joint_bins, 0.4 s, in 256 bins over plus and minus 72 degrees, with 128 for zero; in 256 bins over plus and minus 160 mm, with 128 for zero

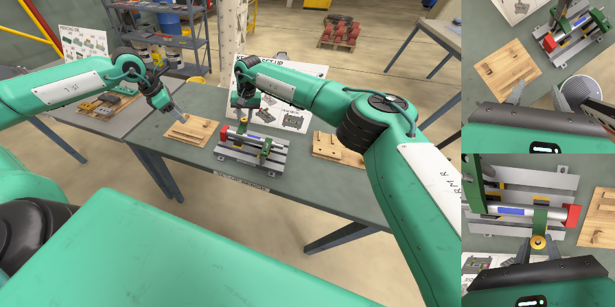R joints 92 -12 -96 50 -85 87 -134, 654 172 117, 0 0 -100, -27 96 0, 31. L joints 102 83 -95 121 -82 70 -7, 509 375 191, 30 -30 -90, -71 -71 0, 55. Torso joints 634. Base. Camera 126 31 559, 59 23 -78, 36 -93 0

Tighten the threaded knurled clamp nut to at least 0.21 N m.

130 128 125 128 132 126 211 2 128 128 128 128 128 128 128 127 128 128 128 128
